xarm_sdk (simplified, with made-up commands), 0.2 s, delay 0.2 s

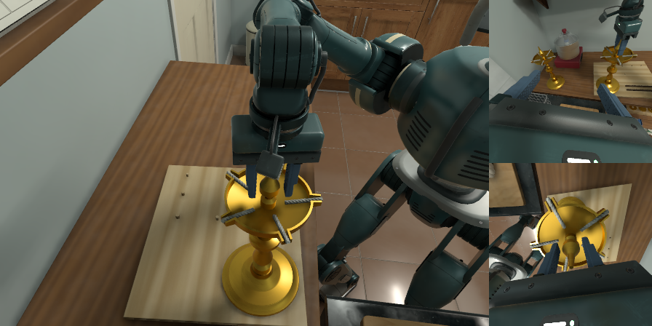R 505 -101 294, -1 -1 -100, 82 -57 0, 43. L 385 218 419, 82 -44 -37, -56 -74 -37, 110. Base. Camera 740 126 667, -45 -55 -70, -79 62 1
right.set_servo_cartesian([505.3, -101.2, 294.5, 180.0, 0.7, 55.1])
right.set_gripper_position(334)
left.set_servo_cartesian([385.2, 218.5, 418.9, -135.3, -58.6, -77.5])
left.set_gripper_position(850)
base.move(0.0, 0.0, 0.0)

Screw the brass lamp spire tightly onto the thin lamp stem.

right.set_servo_cartesian([505.1, -101.0, 294.7, 180.4, 0.6, 99.7])
left.set_servo_cartesian([385.3, 218.4, 418.9, -135.3, -58.6, -77.5])
base.move(-0.2, 0.1, 0.0)
